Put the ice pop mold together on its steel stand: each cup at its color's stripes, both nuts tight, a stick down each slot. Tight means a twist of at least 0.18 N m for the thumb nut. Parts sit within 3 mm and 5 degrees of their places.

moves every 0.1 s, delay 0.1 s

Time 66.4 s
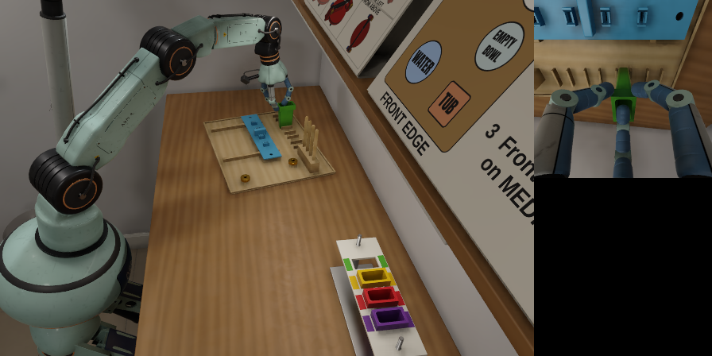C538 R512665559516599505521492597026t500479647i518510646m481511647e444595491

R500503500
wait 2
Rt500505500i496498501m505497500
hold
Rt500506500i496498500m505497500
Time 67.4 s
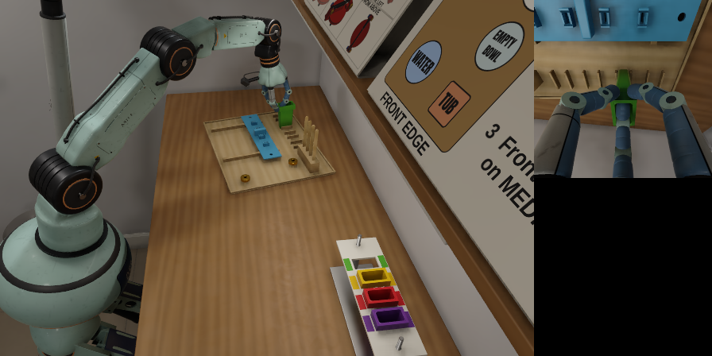C538 R512666559516599505521492597011t500487647i512507647m488507647e444595491

Rt500500499i494497499
Ri494497499
Ri494497499
Rt500506498i496498497m507497497
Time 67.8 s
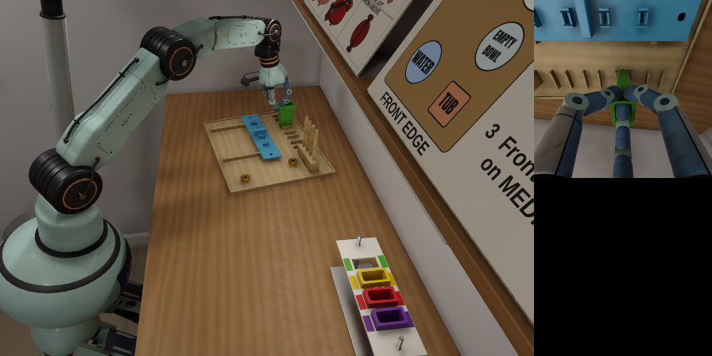C538 R512666559516599505521492597008t500488647i508504647m486507647e444595491

Rt500509497i492496495m511495495
Rt500511496i490495493m514493493
hold
Ri490495493
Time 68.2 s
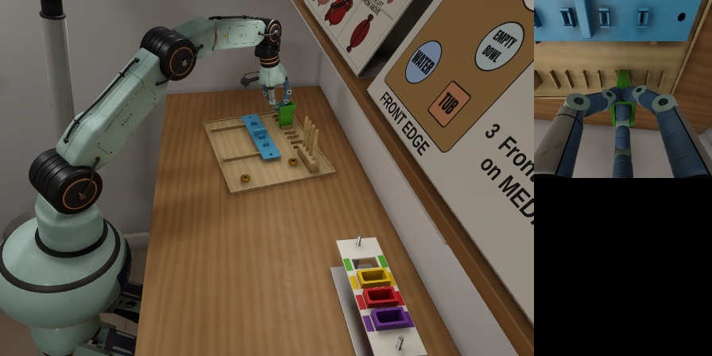C538 R512666559516599505521492597003t500492646i507503646m488507647e444595491

hold
hold
R496491499
R491482497
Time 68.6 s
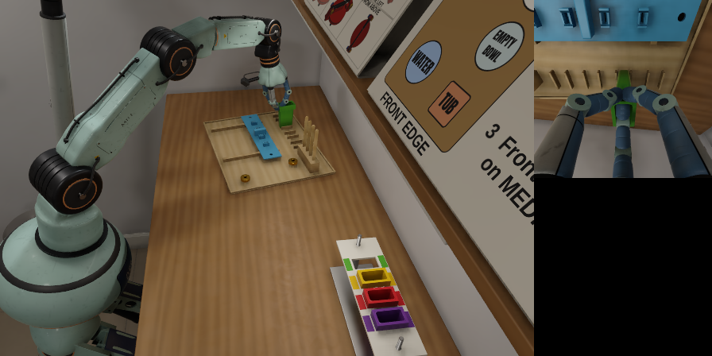C538 R512666559516599505521492597003t500493646i507503646m488507647e444595491

R483476494
R476474491
R468475489
R465477489
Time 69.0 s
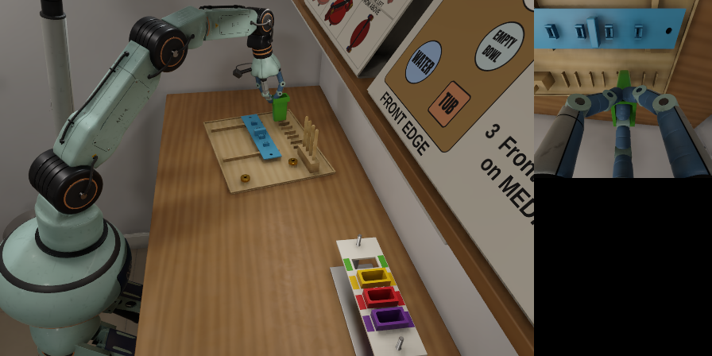C538 R503655556517598505521492597003t500493646i507503646m488507647e437583484

R473478491
R484479495
R493487498
R498496499
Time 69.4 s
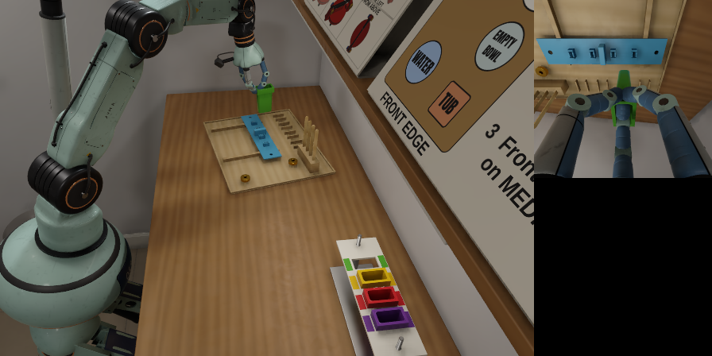C538 R493646552517598505521491597003t500493646i507503646m488507647e431577479

hold
hold
B500499500
B500495500
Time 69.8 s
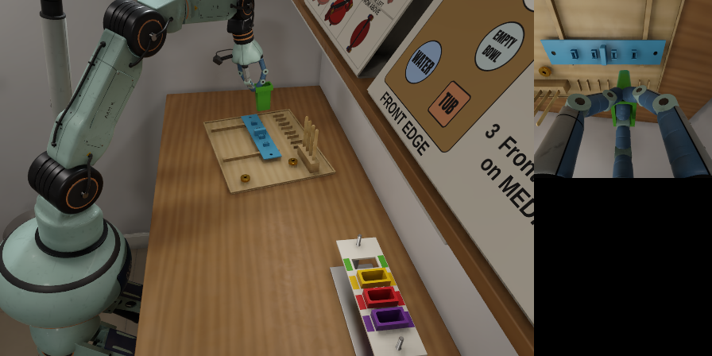C538 R493645552516599505521492597003t500493646i507503646m488507647e431577479

B500487500
B500479500
B500474499
B501472499
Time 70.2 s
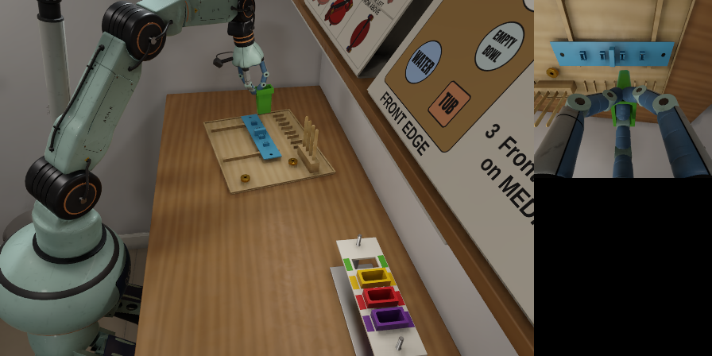C538 R494645544516599505521492597003t500493646i507503646m488507647e432577471

B501473500
B500478500
B500485500
R499500502500500499500
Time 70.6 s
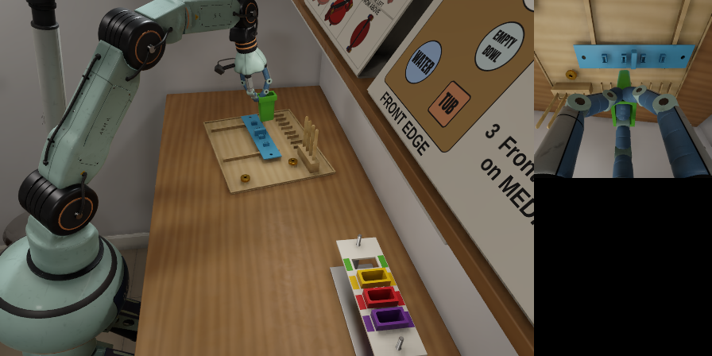C538 R495645534516599505521492597003t500493646i507503646m488507647e434577462

hold
hold
hold
hold
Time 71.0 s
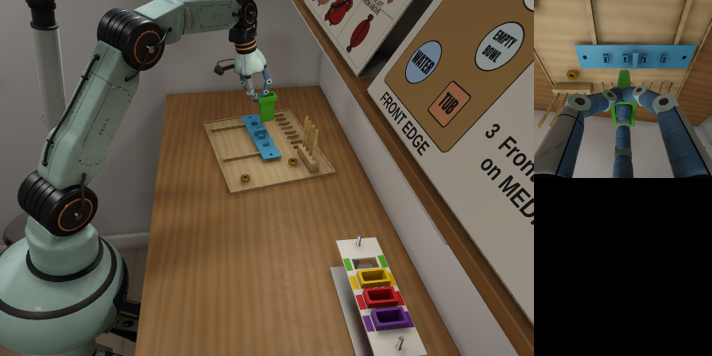C538 R495646535517598505521492597003t500493646i507503646m488507647e434576462

hold
hold
R503499488
R507499475
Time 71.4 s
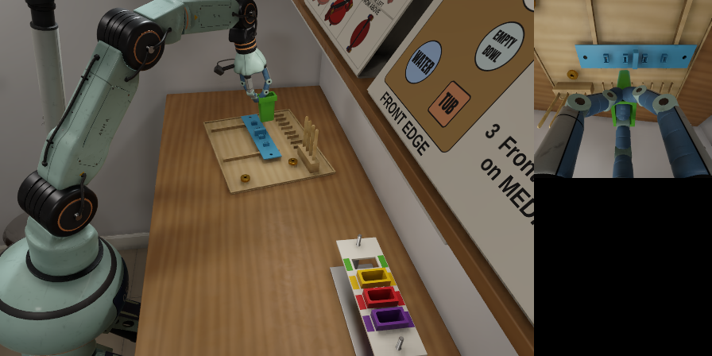C538 R496645532517598505521492597003t500493646i507503646m488507647e434575460

R510498462
R512497452500501499500
R514496445500502499500
R515497442500502499500
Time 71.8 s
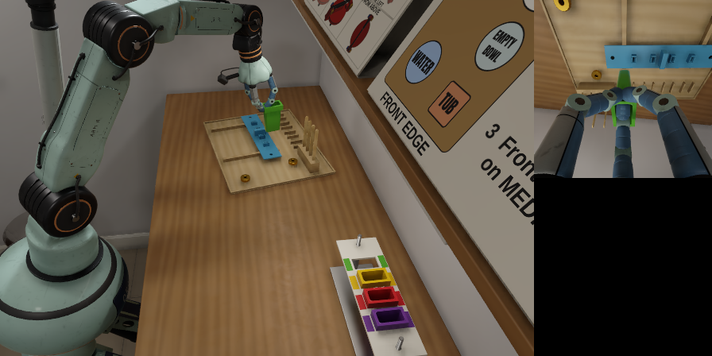C538 R500645516518598505522491597003t500493646i507503646m488507647e432570451

R516497440500503498500
R515497440500503498500
R515497440499503498500
R516497439499503498500
